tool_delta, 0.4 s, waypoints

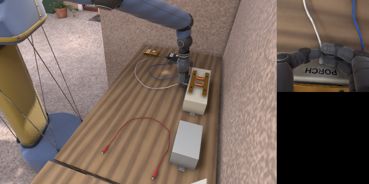R 264 670 894, 11 99 -3, 29 -1 96, 0, tips 0 -13 159, 15 5 160, -15 11 162. Camera 707, 1 63 77, 100 -1 0

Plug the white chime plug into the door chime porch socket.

R488499501500500500500t500522484i500485490m500479487
